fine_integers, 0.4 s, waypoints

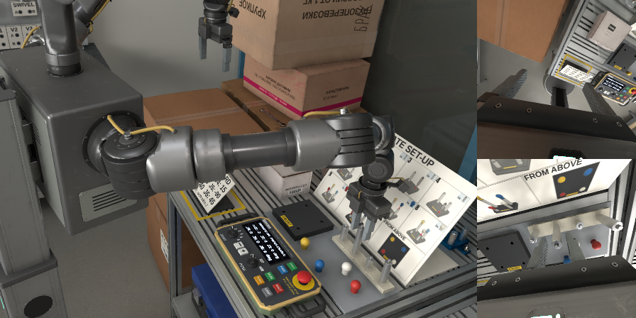R 616 -396 100, 0 0 -100, -21 -98 0, 36. L 551 189 377, 0 0 -100, 0 -100 0, 110. Base. Camera -219 -889 862, 54 65 -53, 79 -61 6
61644,-39646,9959,31218,-3250,57,3621,55085,18920,37659,31414,0,-4,11000,0,0,0

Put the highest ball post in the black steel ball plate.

61634,-39653,9955,31235,-3400,-7,21,55128,18885,37638,31414,-10,-9,11000,1,0,5
